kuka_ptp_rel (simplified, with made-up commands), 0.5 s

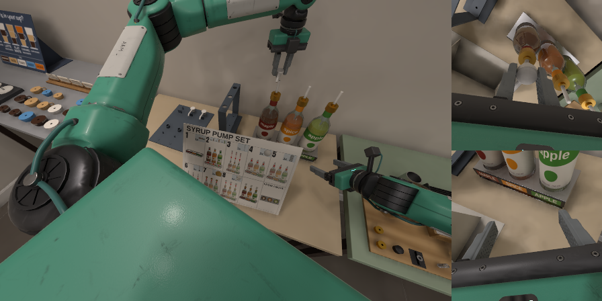R joints 92 47 -119 119 -154 25 -117, 567 -85 171, 49 61 -63, 78 -63 0, 90. L joints 104 33 -93 78 100 -96 88, 687 209 382, 0 -1 -100, 69 -72 1, 28. Torso joints 626. Base. Head 35 54. Camera 115 42 687, 47 33 -82, 57 -82 0

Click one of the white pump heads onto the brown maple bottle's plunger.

L: PTP_REL {A1 -0.17, A2 -0.04, A3 0.24, A4 1.93, A5 0.05, A6 0.24, A7 1.98}
L: GRIP(18.3)
